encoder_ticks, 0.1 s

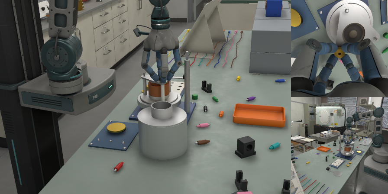R joints 57 -78 1 114 0 65 -10, 448 -24 150, 0 0 -100, 85 53 1, 19, tips 0 -19 156, 20 0 157, 0 19 157, -18 0 156. Torso joints 578. Base. Camera 904 -1099 567, -40 83 -39, 91 42 -4
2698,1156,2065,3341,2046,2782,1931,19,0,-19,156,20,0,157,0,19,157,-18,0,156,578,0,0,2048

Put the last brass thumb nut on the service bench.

2756,1089,2096,3299,2054,2795,1597,4,0,-7,151,2,0,147,0,1,146,-1,0,147,578,0,0,2048
